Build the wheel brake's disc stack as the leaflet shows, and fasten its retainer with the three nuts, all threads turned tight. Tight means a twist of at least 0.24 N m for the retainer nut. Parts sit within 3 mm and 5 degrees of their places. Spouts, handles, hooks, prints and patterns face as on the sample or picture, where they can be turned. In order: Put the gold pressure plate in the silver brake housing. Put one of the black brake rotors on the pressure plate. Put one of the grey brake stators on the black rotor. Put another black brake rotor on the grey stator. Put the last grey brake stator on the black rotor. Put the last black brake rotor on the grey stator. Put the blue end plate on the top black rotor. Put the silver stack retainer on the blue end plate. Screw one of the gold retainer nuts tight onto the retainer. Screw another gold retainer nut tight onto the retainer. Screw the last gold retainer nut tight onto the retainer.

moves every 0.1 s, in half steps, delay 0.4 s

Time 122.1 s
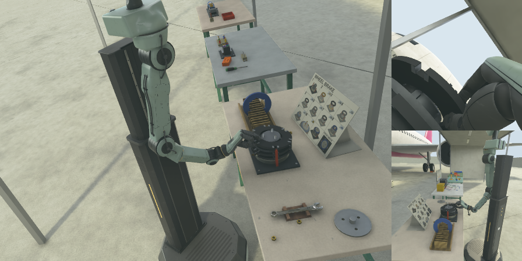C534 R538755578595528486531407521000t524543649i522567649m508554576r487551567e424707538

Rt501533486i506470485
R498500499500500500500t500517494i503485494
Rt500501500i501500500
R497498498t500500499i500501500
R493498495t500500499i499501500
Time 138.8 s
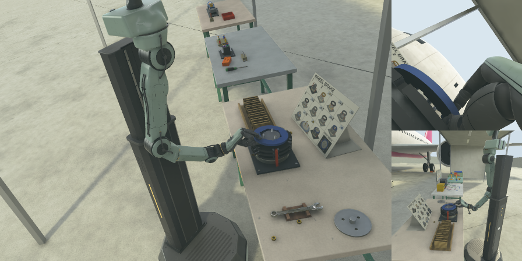C534 R537753578594531487533409523002t524540650i522569650m508554575r487552568e420705536

R485486487497508500500t495493500i499507501m500499505r500499506
R494478488496514502500t495496500m500499509r500499506
R504474491495522507500t497501500r500499506
R513470495496528509500m500501505r500499506
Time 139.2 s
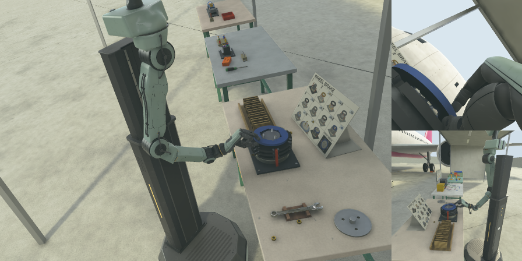C534 R534752576594532487534409523005t524538648i522570649m508554575r487552568e417704533

R520470497495530511500t500503500m500501504r500498505
R522472496494530513500m500500503
R522476496494530515500m500500502
R520478497495528514500m500500502
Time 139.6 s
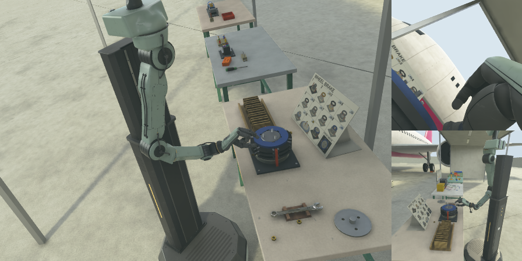C534 R533748573590535474540411521012t519533649i521577650m508552585r487550576e419704528

R515484496496520512500
R511490498497512508500
hold
R501498498500502500500
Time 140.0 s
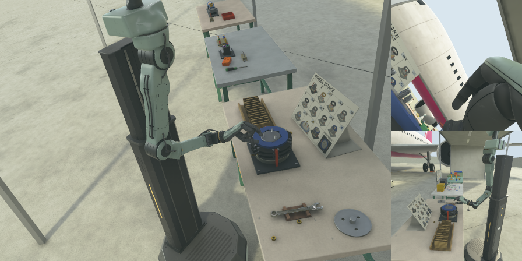C534 R538742571578542454553416513010t519535649i521577650m508553588r487548580e425705531

hold
hold
Ri500501500
Rt500495501i500507502m499500505
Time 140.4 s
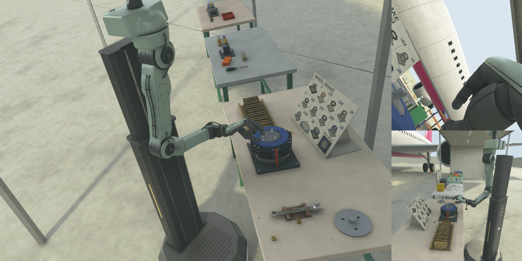C534 R539741570572545447558419510010t519535649i521577650m508553589r487548580e427706533

Rt500480503i499523503m498506527
Rt500464502i506537502m497533552
Rt500460498i509536498m500560552
Rt500470496i507525496m502560532
Ri505513497m502541510
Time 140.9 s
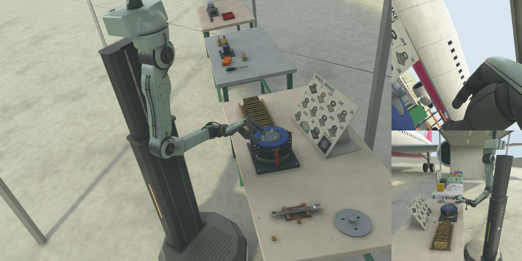C534 R539741570572545447558419510020t519530650i521585652m507552597r487548580e427706533

Rm501521501
hold
hold
R506498499499504504500t500506501i500495501m500496500
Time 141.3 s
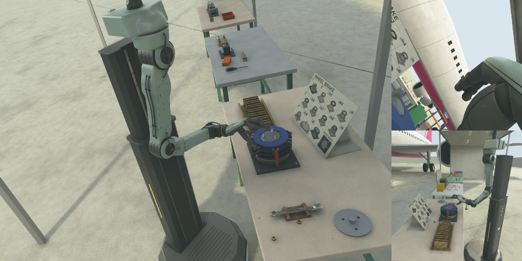C534 R539741570572545447558419510110t519489648i529621651m508616650r487548580e427706533

R512494496499510509500t500510501i500491501m500491500
R520490492498518513500t500512501i500489501m500489500
R527488490499522519500t500511500i500490500m500489500
R535488488500526524500t500511500i500490500m500489500
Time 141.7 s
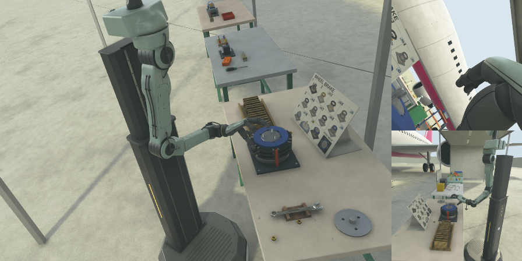C534 R540741570571546446559420510115t519489648i530624649m508625650r487548580e427706533

R538490485500526527500t500511500i500490500m500489500
R539494483499524529500t500511500i501490500m500489500
R542496483501522530500t500511500i500490500m500489500
R543500481505520531500t500509500i500490500m500489500
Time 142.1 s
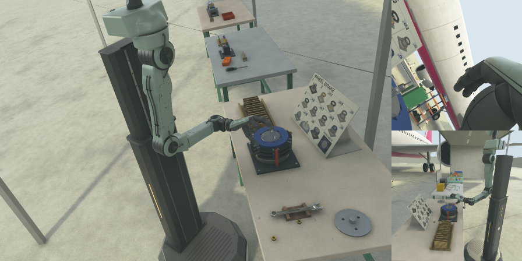C534 R545739567554554436570429500088t519504649i530610650m508611650r487548580e432708540

R544504480507518532500t500509500i500490500m500489500
R546508476509514533500t500509500i500489500m500489500
R549512476511512532500t500509500i500493500m500495500
R550514474514508532500t500502500i500494500m500495500
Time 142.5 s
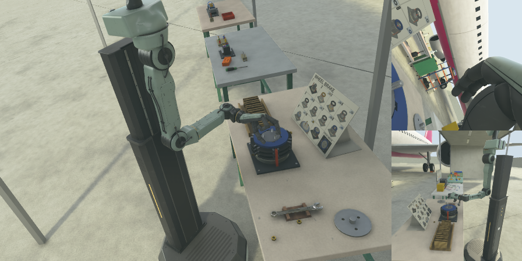C534 R553739562529565430583447485061t519517649i530597650m508597650r487548580e441710551

R551518473517504532500t500503500i500496500m500496500
R552522471520500531500t500502499i500497499m500497499
R552524471521498529500t501511498i500494499m500495499r500501498
R551526470523494526500t500502500i500499500m501500500r500501500
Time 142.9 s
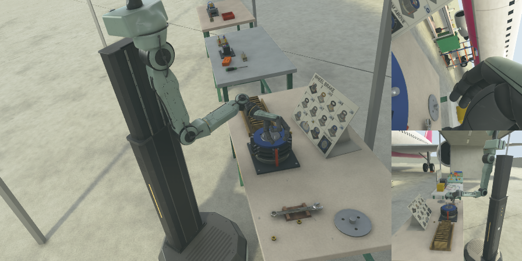C534 R562742557504575434592471474042t519526649i531587650m508587650r487548580e455709559

R552528468524490525500t500503500i500498500m500498500
R552530468527484521500t500496501i500502500m500502500r500500501
R549532469527482517500m500501500
R546532469527480510500t500498500i500502500
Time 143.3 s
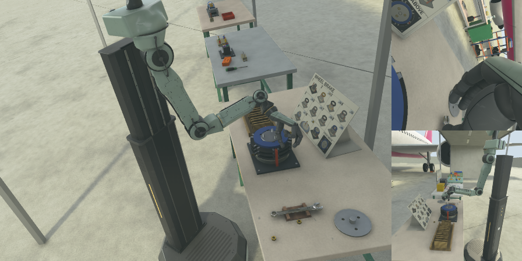C534 R572747552488582444596495472032t520531648i531582650m508583649r487549579e466707561

R545530471528476505500
R542528471526474501500
R538528473527474497500
R535526475525472493500
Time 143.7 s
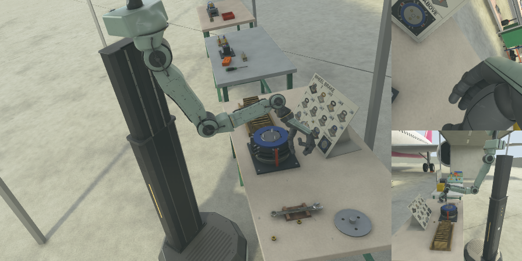C534 R584755545480590462598516487036t520529649i531583650m508584650r487549579e480703557

R531524478521472488500
R527520480519472484500
R520514482517476483500
R514510488512482484500
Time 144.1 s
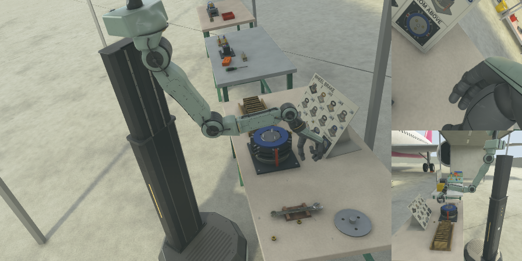C534 R593762539486596476598516510036t520529648i531584650m508584650r487549579e486701550

R507508493508488489500
hold
hold
hold
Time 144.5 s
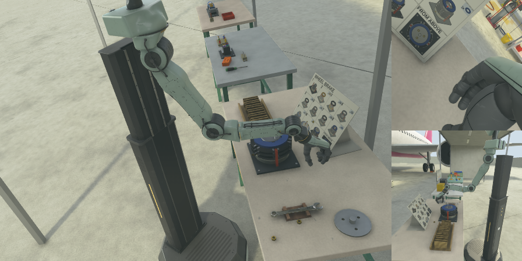C534 R599765536501599487596503529036t520529648i531584650m508584650r487549579e486700545

R500500500
hold
B507500494
B520500483
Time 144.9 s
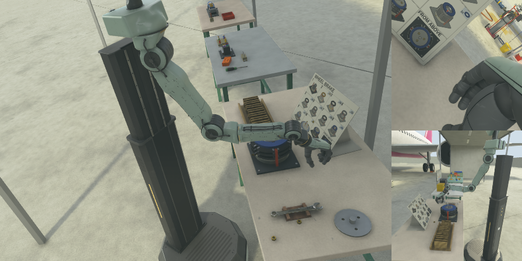C534 R599765536503599489595500531036t520529648i531584650m508584650r487549579e486700545

B533499471
R506506492 B543499462
B549498457
R501502496 B552498454
B550498456
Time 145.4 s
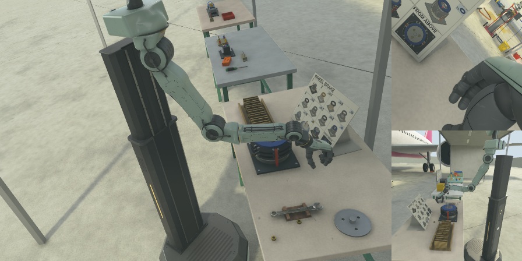C534 R602765527503599488596500528036t520529648i531584650m508584650r487549579e491700537

B544498462
B534499470
R498496503498500499500 B522499481
R498496506
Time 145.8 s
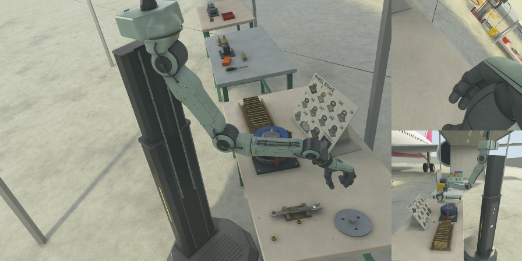C534 R610766493501599488599501516036t520529648i531584650m508584650r487549579e500700519

hold
hold
hold
R502502497
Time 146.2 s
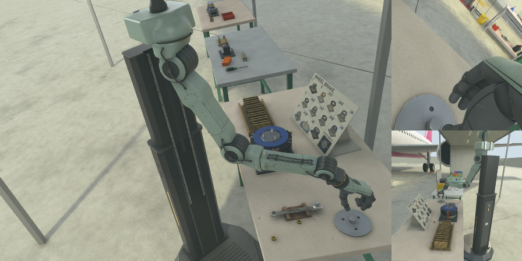C534 R614766464501599488600500507036t520529648i531584650m508584650r487549579e506700502

hold
hold
hold
hold
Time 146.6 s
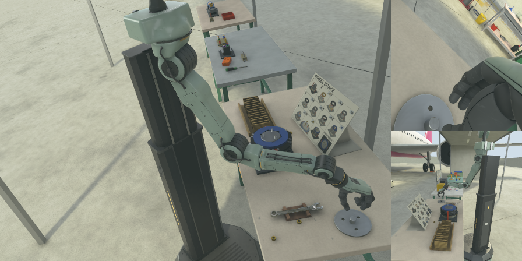C534 R614765466501599487600500507036t520529648i531584650m508584650r487549579e506700502

hold
R501510498t500501500i500499500m500499500
R498522499t500503500
R497536500t500509498i500497499m500496499r500500498
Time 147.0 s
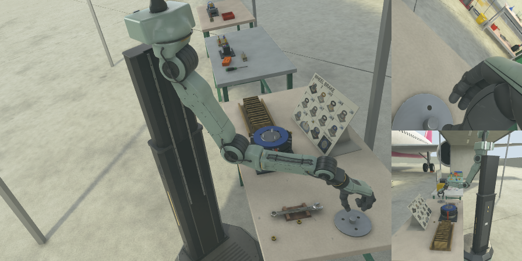C534 R614765465501599488600500507036t520529648i531584650m508584650r487549579e506700502

R496546502t499500500i500501500m500501500r500499500
R497550500t500505499i500497499m500497499r500500499
R498548499t500496501i500501501m500501501r500500501
R498540499t501500500
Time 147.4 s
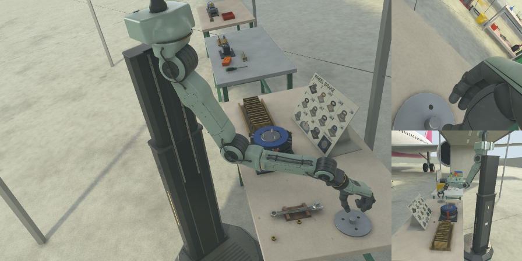C534 R614769465501599488600500507034t520530648i531583650m508583650r487549579e506700502

R498530499t500496501i500501501m500501501
R500520500
R500512500
R500506500
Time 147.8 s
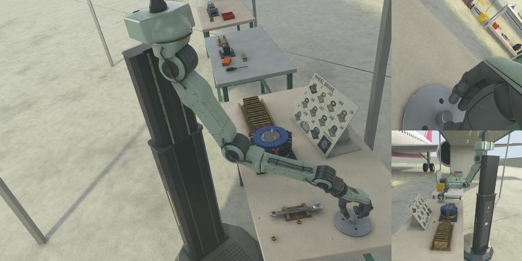C534 R613779466500599488600500507030t520533648i531582650m508582649r487549579e508699501

hold
hold
hold
R499500502t500504500i500496500m500496500
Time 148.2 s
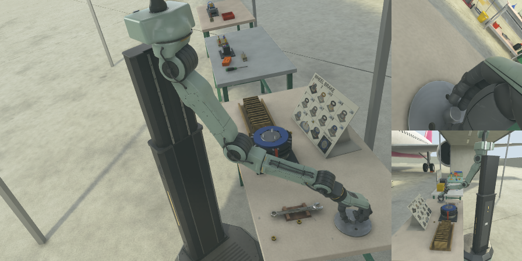C534 R613783465501599488600500507033t520530649i531582650m508582650r487549579e509699500

Rt500505500i500494500m500495500
Rt500505500i500494500m500495500
Rt500505500i500494500m500495500
Rt500504500i500494500m500495500
Rt500504500i500494500m500495500
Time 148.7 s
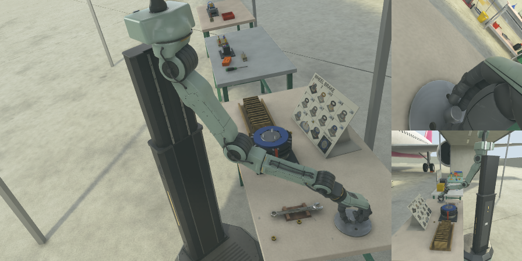C534 R613783466501599488600500507027t520533649i531579650m508579650r487549579e509699501

Rt500499500i500499500m500494500
Rt501512496i499493497m500494497r500500499
Rt502525491i498487495m499489494r500500496
Rt504535485i497482493m499485491
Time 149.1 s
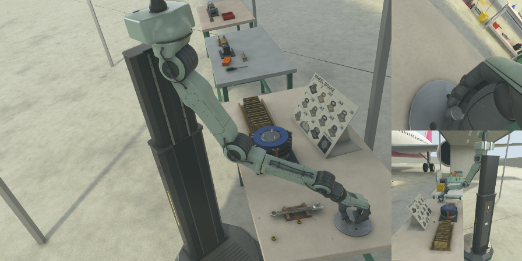C534 R613783466501599488600500507018t520537649i531573651m508574651r487549579e509699501

Rt503531488i497484494m499486493r500500496
Rt502523492i498488496m499489495r500500497
R500496500r500500497
R500492500r500500497
R499480502t503525491i497487495r500501497
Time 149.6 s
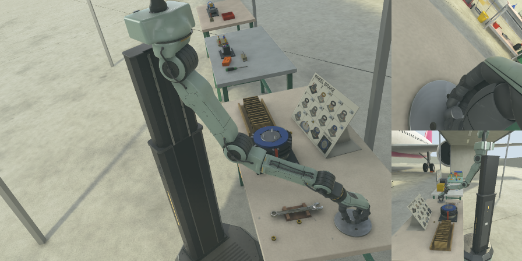C534 R613784465501599488600500507014t520539648i531572650m508572649r487549576e509699501

R497462508500498500500t503528490i497485495m500487494r500501497
R492440521500496497500t504531488i497483494m500485493r500501497
R483416542500492497500t503532487i497482493m500484492
R470412560500490500500r500501498
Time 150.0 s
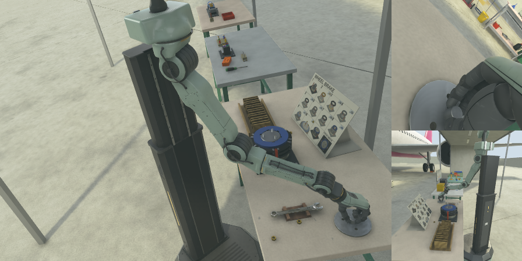C534 R613784466501599488600500507014t520539648i531572650m507573650r487549572e509699501

R468414570500488500500r500502499
R462422578500488500500
R461426583500488500500
R459434586502488501500
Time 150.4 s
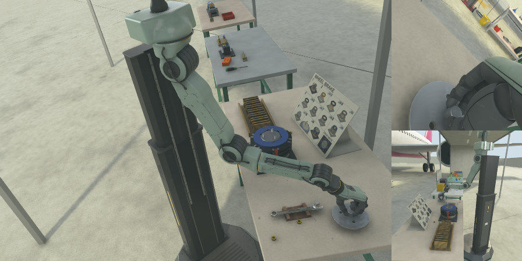C534 R610772472502599488599500512013t520540648i532572650m509573650r487550569e500704506

R458438588502488501500
R457442589500488500500
R457446592500488500500
R456452594502488501500
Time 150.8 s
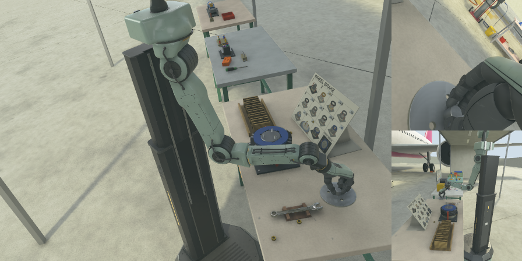C534 R602757490503599488598500520014t520540648i532572650m509573650r487552568e489707514

R455454595503490500500
R454458597503490500500
R452460596502488501500
R454464597502488501500
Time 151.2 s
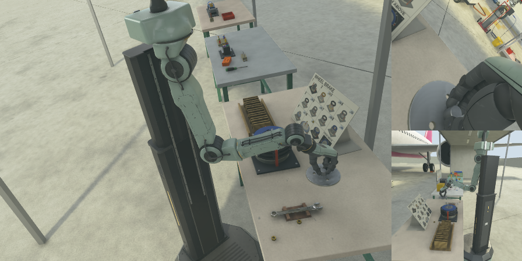C534 R592747509504599487596500529014t520540648i532572650m509573650r487552568e479709518

R452468599502488501500
R451474600501488498500
R452478599501488498500
R452480599502488501500
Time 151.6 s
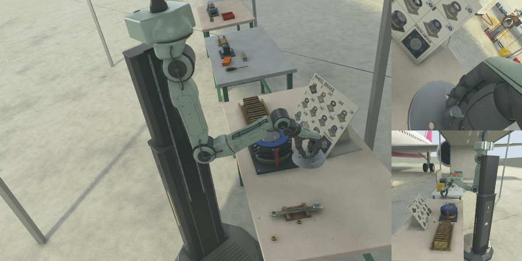C534 R582740530504599488593500537014t520540648i532572650m509573650r487552568e471710520

R451486600502486501500
R451492600503486500500
R452498599503486500500
R453506594502486501500
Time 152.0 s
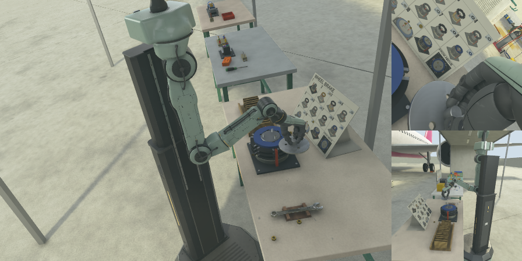C534 R572736552506599488589500545014t520540648i532572650m509573650r487552568e466710520

R455516591502484501500
R464518575503486500500
R474512550503490500500
R486504527
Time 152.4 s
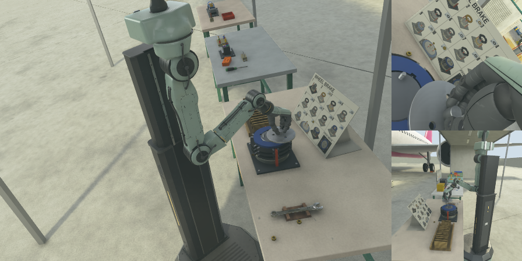C534 R562737574507599489584500554014t520540648i532572650m509573650r487552568e466710519

hold
hold
hold
hold
